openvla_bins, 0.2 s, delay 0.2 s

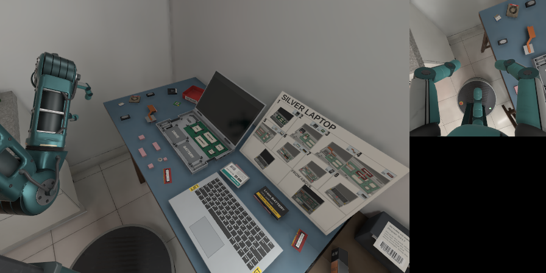R -448 -113 637, -19 27 94, 93 36 8, 75, tips 0 -46 153, 40 23 152, -40 23 152. Base. Camera 1419, 8 -69 -72

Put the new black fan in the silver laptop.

128 128 128 128 128 128 128 128 128 128 128 128 128 128 128 128 160 126 105
